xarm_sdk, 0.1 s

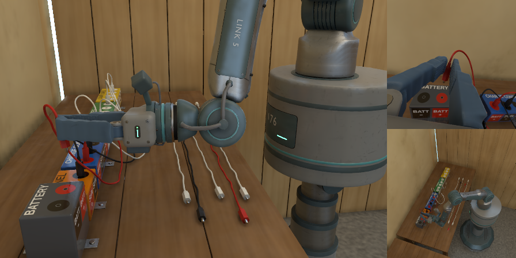R 698 210 983, 96 -30 -1, -29 -95 -12, 11. Base. Camera 670 762 1160, -31 -89 -34, -95 33 0
arm.set_servo_cartesian([697.6, 210.2, 983.1, -96.2, -82.8, -101.0])
arm.set_gripper_position(103)
base.move(0.0, 0.0, 0.0)

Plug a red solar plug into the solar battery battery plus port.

arm.set_servo_cartesian([705.0, 210.3, 948.5, -13.5, -81.9, -174.0])
arm.set_gripper_position(0)
